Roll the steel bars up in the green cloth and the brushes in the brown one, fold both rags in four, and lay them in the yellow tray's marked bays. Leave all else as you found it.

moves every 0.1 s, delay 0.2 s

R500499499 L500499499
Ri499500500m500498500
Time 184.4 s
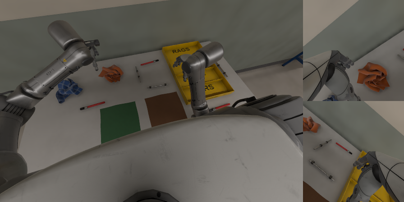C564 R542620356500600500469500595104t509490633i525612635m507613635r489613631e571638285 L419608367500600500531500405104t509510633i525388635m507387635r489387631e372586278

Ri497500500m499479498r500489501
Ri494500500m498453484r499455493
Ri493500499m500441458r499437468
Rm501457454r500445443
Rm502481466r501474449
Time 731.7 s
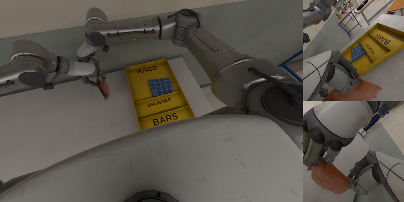C564 R424607354496599510407500463000t517542633i526559635m506558634r489547560e537558355 L434607327496599511407500464000t517456633i525440635m507441634r489453560e351553255

R522499519t501514495 L521499518502500501500t501487495
R521500519502500501500t501514495 L522499518503500501500t501487495
R521500519502500501500t501514495e516496502 L522500518503500501500t501487495
R521500518502500500500t501514495e518496501 L521500518503500501500t501487495
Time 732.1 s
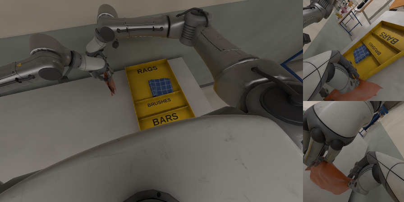C564 R432607362495599514407500464000t517542633i526559635m506558634r489547560e545558356 L442607336495599513407500464000t517456633i525440635m507441634r489453560e356557266

R521499518503500500500t501514495 L521499519503500501500t501487495
R521500518502500501500t501514495 L521499519503500501500t501487495
R522499519502500501500t501514495 L521500518503500501500t501487495
R522501518502500501500t501514495 L522501518t501487495
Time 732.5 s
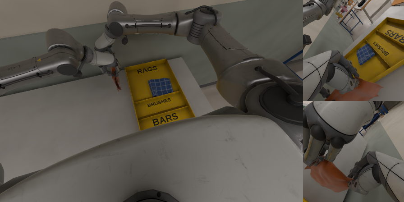C564 R440608370494598517407500464000t517542633i526559635m506558634r489547560e553557356 L451608344493598517407500464000t517456633i525440635m507441634r489453560e362561276

R521503518502500500500t501514495 L522502517503500500500t501487495
R521504517502500500500t501514495 L521504517t501487495
R521505517502500501500t501514495 L521506516502500501500t501487495
R520507516502500501500t501514495 L520507515502500501500t501487495
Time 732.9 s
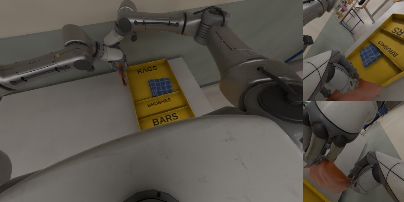C565 R449609379493598520407500463000t517542633i526559635m506558634r489547560e560558355 L459609352492598519407500464000t517456633i525440635m507441634r489453560e369564284

R520509515t501514495 L519508515503500501500t501487495
R515511512501500500500t501514495 L515511513t501487495
R510514509t501514495 L510514509t501487495
R505514505501500500500t501514495 L506514505t501487495
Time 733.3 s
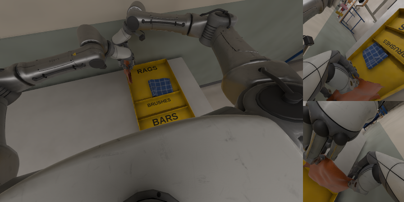C565 R457612386491597522407500463000t517542633i526559635m506558634r489547560e565560354 L467612359491597522407500464000t517456633i525440635m507441634r489453560e377568291

R502512502t501514495 L502512501t501487495
R501508500t501514495 L500508500t501487495
R500503499t501514495 Lt501487495
Rt501514495 Lt501487495
